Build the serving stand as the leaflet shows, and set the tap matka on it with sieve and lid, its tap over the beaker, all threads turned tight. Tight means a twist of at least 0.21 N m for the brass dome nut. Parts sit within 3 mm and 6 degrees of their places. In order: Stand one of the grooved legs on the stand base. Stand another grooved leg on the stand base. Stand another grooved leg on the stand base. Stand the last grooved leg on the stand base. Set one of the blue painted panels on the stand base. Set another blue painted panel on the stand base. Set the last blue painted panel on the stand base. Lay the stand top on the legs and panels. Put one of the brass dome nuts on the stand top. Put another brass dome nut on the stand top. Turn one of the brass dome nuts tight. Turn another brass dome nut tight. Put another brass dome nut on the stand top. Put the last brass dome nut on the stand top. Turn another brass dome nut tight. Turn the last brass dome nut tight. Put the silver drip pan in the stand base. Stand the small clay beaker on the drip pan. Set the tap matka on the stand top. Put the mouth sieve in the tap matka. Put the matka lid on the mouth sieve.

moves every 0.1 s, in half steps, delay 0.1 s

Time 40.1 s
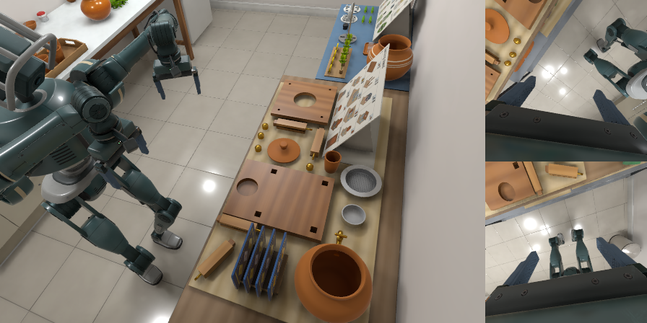C550 R416647371500600500458500409110e359605324 L436655457500600500401500488110e416627525

L502500500 B521524468
B524528463
B527531458
B530534455
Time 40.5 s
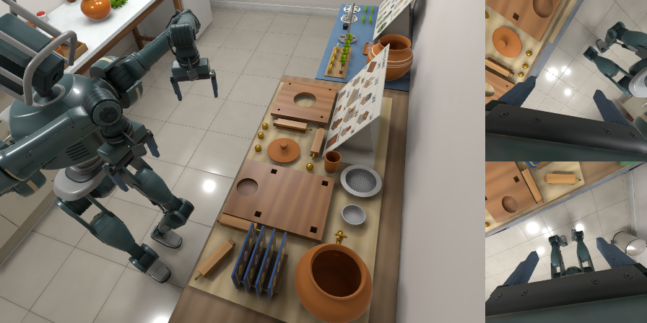C550 R423647368500600500449500414110e361605327 L452655451500600500400500499110e437627522

B531535453
B532535452
B532535452
B531535453
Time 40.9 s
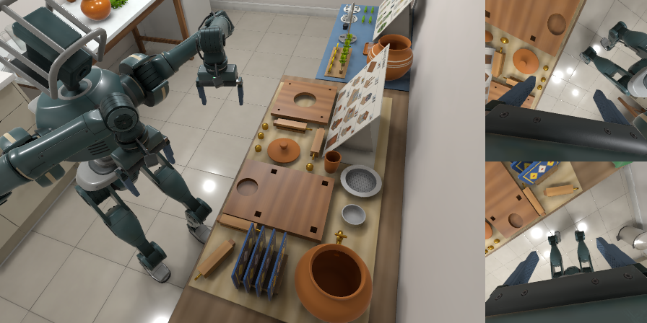C550 R433647363499600500437500422110e365605330 L473656441500600500401500513110e468627513

B530533455
B528531458
B525528462
B521525466
